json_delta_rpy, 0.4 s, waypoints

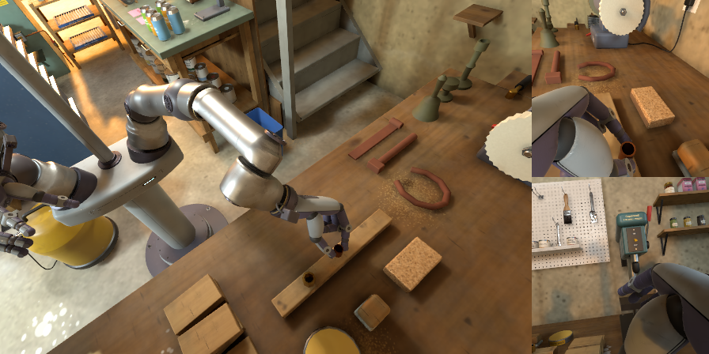R 424 -68 219, 66 56 -50, 74 -40 54, 106, tips 16 -12 136, 28 115 137, 6 116 138, -18 116 134. L 784 356 72, 62 -10 -78, -3 -99 11, 0, tips 16 -35 136, 24 -64 138, 6 -32 79, -11 -28 70. Camera 888 171 611, -53 27 -80, 60 79 -12

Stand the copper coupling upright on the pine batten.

{"right": {"position": {"x": 0.0, "y": 0.0, "z": 0.1}}, "left": {"position": {"x": 0.0, "y": -1.8, "z": -17.4}, "thumb": {"thumb_x": 1.7, "thumb_y": -9.3, "thumb_z": -2.2}, "index": {"index_x": -1.0, "index_y": 9.9, "index_z": -3.4}, "middle": {"middle_x": 0.0, "middle_y": 0.0, "middle_z": -0.3}, "ring": {"ring_x": 0.1, "ring_y": 0.0, "ring_z": -0.2}}}
